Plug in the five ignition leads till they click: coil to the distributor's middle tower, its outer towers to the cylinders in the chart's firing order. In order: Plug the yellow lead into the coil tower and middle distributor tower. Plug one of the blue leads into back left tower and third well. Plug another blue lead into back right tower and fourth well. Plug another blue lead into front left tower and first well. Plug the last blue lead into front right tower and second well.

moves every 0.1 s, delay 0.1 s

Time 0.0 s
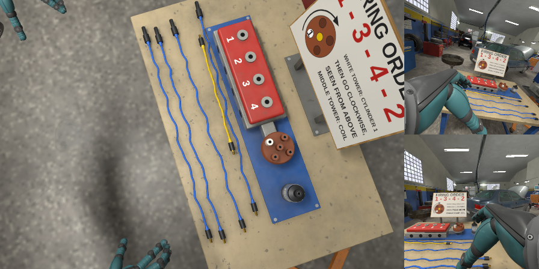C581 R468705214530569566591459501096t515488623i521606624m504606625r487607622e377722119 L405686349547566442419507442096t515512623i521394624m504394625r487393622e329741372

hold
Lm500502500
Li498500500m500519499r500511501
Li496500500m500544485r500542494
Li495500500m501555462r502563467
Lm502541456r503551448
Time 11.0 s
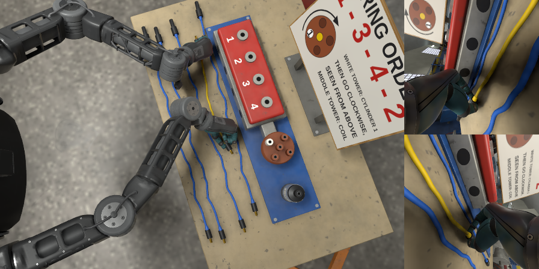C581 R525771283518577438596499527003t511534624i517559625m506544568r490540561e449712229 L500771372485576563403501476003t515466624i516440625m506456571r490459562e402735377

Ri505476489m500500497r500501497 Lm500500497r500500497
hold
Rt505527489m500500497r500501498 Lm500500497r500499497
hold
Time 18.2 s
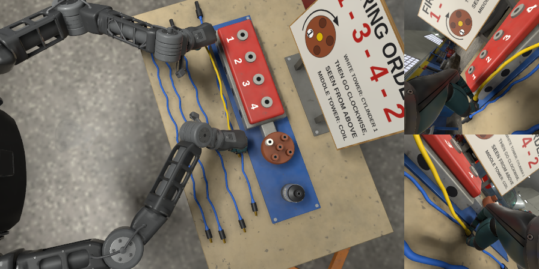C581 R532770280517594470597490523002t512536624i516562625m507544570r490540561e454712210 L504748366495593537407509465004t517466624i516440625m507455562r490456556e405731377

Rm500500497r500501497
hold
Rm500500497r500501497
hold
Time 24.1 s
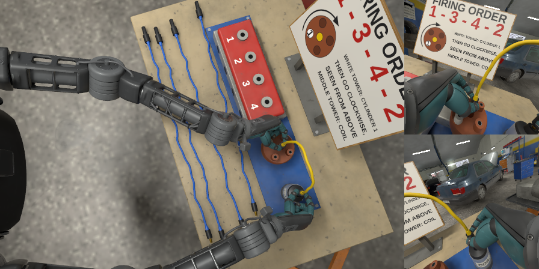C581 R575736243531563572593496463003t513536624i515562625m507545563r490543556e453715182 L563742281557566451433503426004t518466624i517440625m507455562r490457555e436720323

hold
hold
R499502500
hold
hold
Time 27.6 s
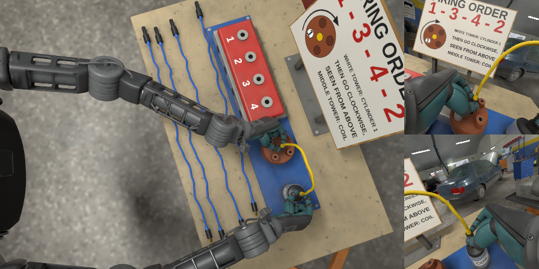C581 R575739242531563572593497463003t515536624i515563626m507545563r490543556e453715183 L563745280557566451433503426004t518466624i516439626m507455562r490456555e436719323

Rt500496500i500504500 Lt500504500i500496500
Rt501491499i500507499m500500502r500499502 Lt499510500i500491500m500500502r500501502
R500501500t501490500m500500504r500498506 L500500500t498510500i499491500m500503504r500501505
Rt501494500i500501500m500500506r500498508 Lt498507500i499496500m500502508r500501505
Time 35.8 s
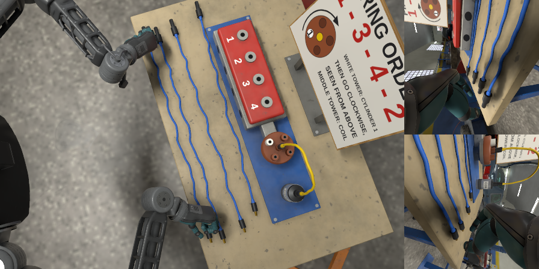C581 R508760212523562425595501530016t515525624i515569626m506544574r490541566e452708155 L453760375476564573405500469019t515477624i515430626m507457574r490460566e376713394

R499507499500499499500 L502510499501501500500
R499510499 L502514499501501499500
R498512498500499499500 L501516499
R499513499501499499500e501498501 L500515500
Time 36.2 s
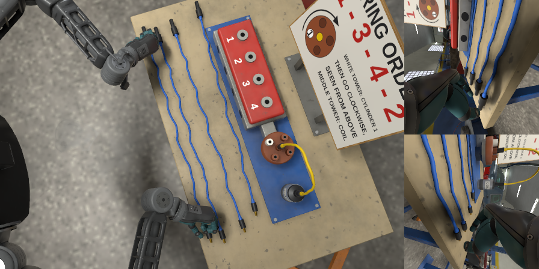C581 R508765212525562425595499531016t515525624i515569626m506544574r490541566e451709155 L454766375477564573405501470019t515477624i515430626m507457574r490460566e377715393

R499513499e503493502 L499512499
R500511500e504494504 L497509499
R500511500e503498504 L496506499
R500510500e503498504 L497506499
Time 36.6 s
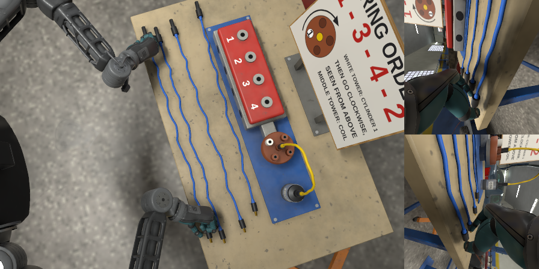C581 R508770212525562426595499531016t515525624i515569626m506544574r490541566e453707156 L453769374477564573405501470019t515477624i515430626m507457574r490460566e376716393

R500508500e502498502 L498507499
R500506500e502498502 L499506499
R500505500 L499505500
R500504501 L499504500
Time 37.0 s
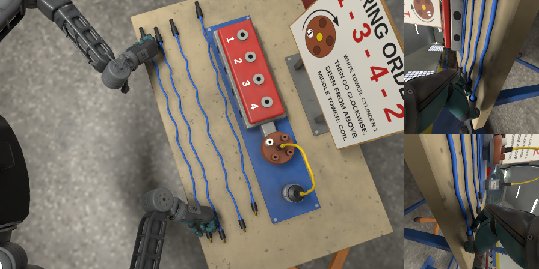C581 R508772212525562426595499531016t515525624i515569626m506544574r490541566e453707157 L452772374477564573405501470019t515477624i515430626m507457574r490460566e376718392

R500503500 L500503500
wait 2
Li501499500
Rt502501501
Rt502502501 L499501500
R500501499i500501500 L499499500i501499500
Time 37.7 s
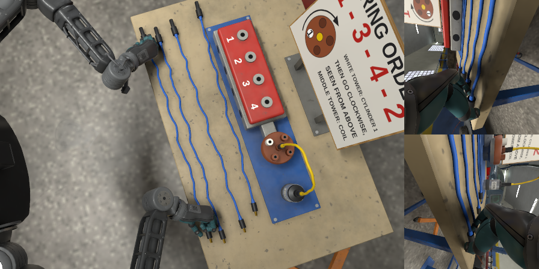C581 R508772212525562426595499531016t513525625i515568625m506544574r490541566e454707158 L453772374477564574405501470019t515477624i515430625m507457574r490460566e376718392

R499499499t503502500 L499497500
R499498499 L500496500
Rt503501500
hold
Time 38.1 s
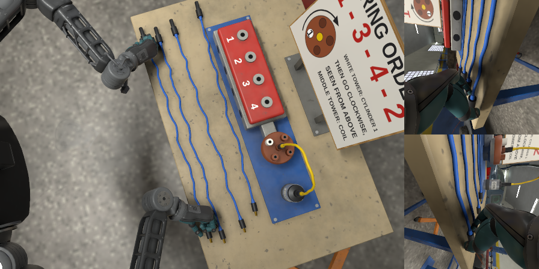C581 R508772212525562426595499531015t516526625i515569625m506544574r490541566e453707157 L452771374477564573405501470019t515477624i516429625m507456574r490460566e376717392

Rt501499500
Rt500499499
hold
Rt499506500i500495500 Lt500495500i499505500
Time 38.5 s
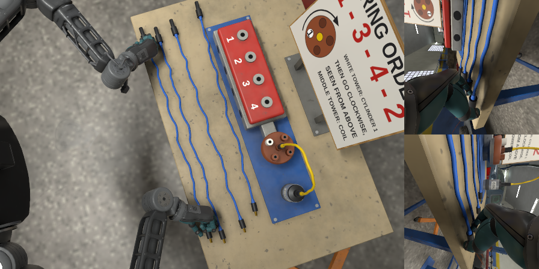C581 R508771212525562426595499531016t516526624i515569625m506544574r490541566e453707157 L452771374477564573405501470019t515477624i516429625m507456574r490460566e376717392

Rt499504500
Rt499504500i500495500 Lt500495500i500505500
Rt500504500i501495500 Lt500495500i501506500
Ri501495500 Lt500496500i501506500
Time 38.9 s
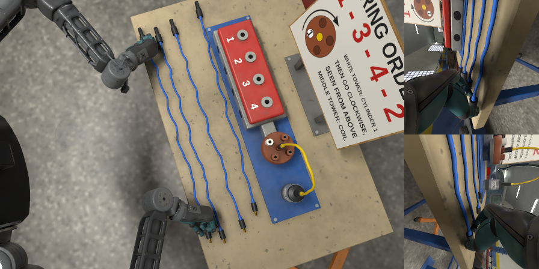C581 R508771212525562426595499531008t515531624i515563626m506544574r490541566e453707157 L452771374477564573405501470010t515471624i515435626m507456574r490460566e376717392

Rt500504500i501495500 Lt500496500i500506500
Rt500504498i500494498 Lt500495498i500506498
Rt501515495i502485494m500500497r500500498 Lt501484495i502516494m500500498r500500498
Rt503525490i504476489r500500497 Lt503474490i505524489m500500497r500500497
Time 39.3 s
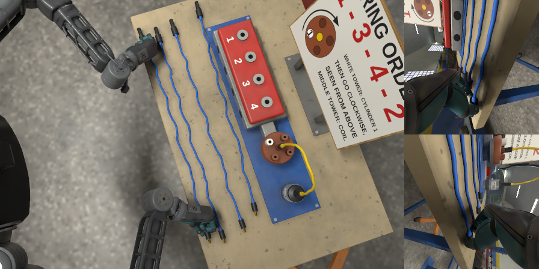C581 R508771212525562426595499531006t515532624i516561625m506544574r490541566e453707157 L452771374477564573405501470008t515470624i515438626m507456574r490460566e376717392

Rt503528489i505475489m500500497 Lt503472489i505526489m500500497
Rm500500497r500500497 Lm500500497r500500497
Ri504475489m500500497r500500497 L499502499t506473489i499525488m500500497r500500497
Rm500500497 Lt508473489i504526489m500500497
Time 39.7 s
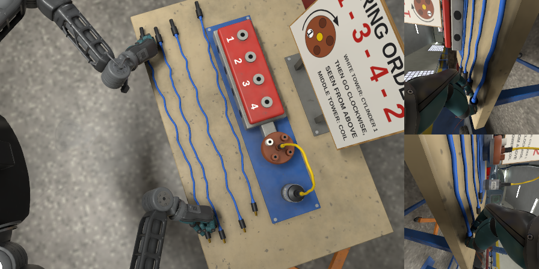C581 R508772212525562426595499531004t515533624i516560625m506544570r490541562e453707157 L452771374477564573405501470006t513469624i515439625m507456570r490460562e376717392

Rm500500497r500501497 Lm500500497r500500497
hold
Rm500500497r500501497 Lt504473489m500500497r500499497
hold
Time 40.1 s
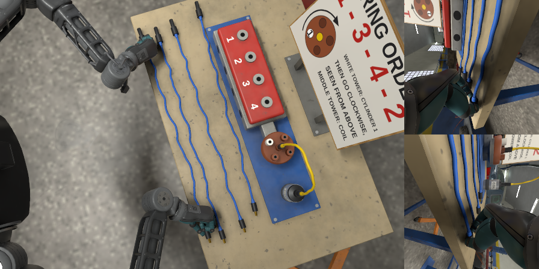C581 R508771212525562426595499531004t515533624i517560625m506544567r490542559e453707157 L452771374477564573405501470006t516469624i515438625m507456567r490460559e376717392

Rm500500497r500501498 Lt502473489m500500497r500499498
hold
hold
R501489500503500500500 L500489500497499498500m500499499r500499499
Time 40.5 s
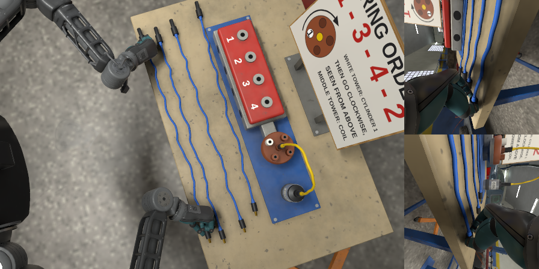C581 R508771212525562426595499531004t515533624i517560625m507544563r490543556e453707157 L452771374477564573405501470006t516468624i515438625m507456563r490458557e376717392

R501477500508501501500 L500477500493497495500
R501465503512502503500 L503466497490495493500e494486506
R502459506515503504500 L506460493487494492500e498485504
R503456511517505505500 L511457490486492492500e504486502
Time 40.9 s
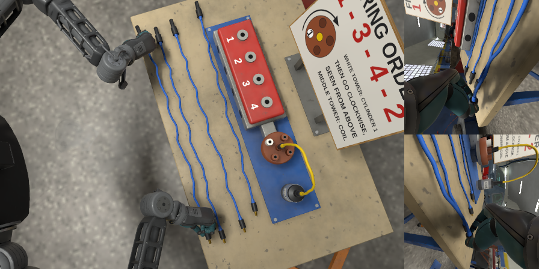C581 R508759213521574436596497529004t515533624i517560625m507544563r490543556e450701152 L453758372480575563407505464007t516468624i515438625m507455563r490458556e374712395

R503456514517505506500 L512458487485492493500
R503457516517505506500 L513460485485492493500
R503460516517505506500 L514461484485491492500
R503464518517505506500t505527489m500501499r500501499 L514465482485491492500
